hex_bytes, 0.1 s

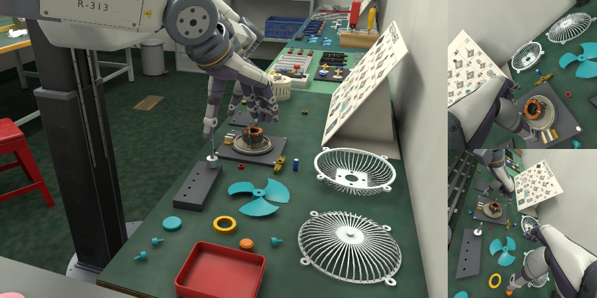R 18 266 586, 0 100 -1, 74 0 67, 96, tips 15 -12 123, 21 106 124, 4 106 125, -13 107 122, -28 104 102. L 74 362 839, 0 100 0, -94 0 33, 70, tips 15 12 123, 15 -103 124, 6 -43 75, -10 -40 66, -21 -39 60. Base. Camera 459, 0 48 88, 100 0 0

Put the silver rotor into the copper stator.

80080080080080080000080080080080080080080080080080080080080080080083B8197E780080081C7E9800800800800800800800800800800800800800800800800800800
